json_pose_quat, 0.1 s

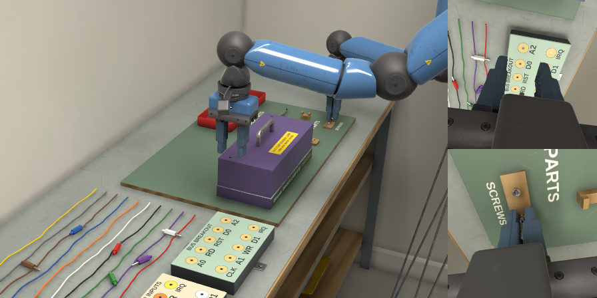R 287 -435 33, 0 0 -100, 87 -50 0, 8. L 640 86 193, 0 0 -100, -87 50 0, 36. Base. Camera 788 1435 873, -9 -89 -45, -100 8 2
{"right": {"position": [0.287, -0.435, 0.033], "rotation": [0.001, -0.865, -0.502, 0.002], "gripper": 0.008}, "left": {"position": [0.640, 0.086, 0.193], "rotation": [0.000, -0.501, 0.865, -0.001], "gripper": 0.036}, "base": [0.000, 0.000, 0.000]}

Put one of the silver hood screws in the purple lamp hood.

{"right": {"position": [0.287, -0.435, 0.035], "gripper": 0.000}, "left": {"position": [0.640, 0.087, 0.193], "rotation": [0.000, -0.513, 0.859, -0.001]}}
